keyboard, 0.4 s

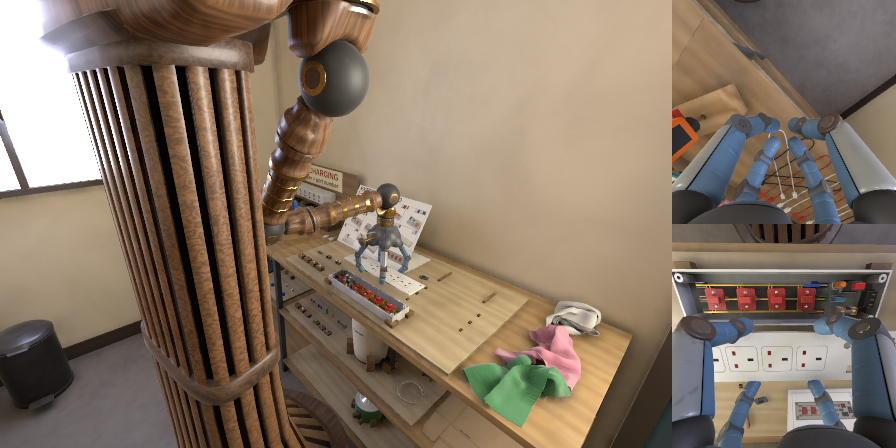R 166 579 992, -2 100 1, 10 -1 100, 120, tips 0 -70 179, 69 -1 179, 0 70 179, -69 0 179. L -439 547 1494, 0 100 0, -76 0 -66, 24, tips 0 22 179, 21 0 179, 0 -21 179, -22 0 179. Camera 677, 0 37 93, 100 0 0

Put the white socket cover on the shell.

R> a18 f1 s16 x15
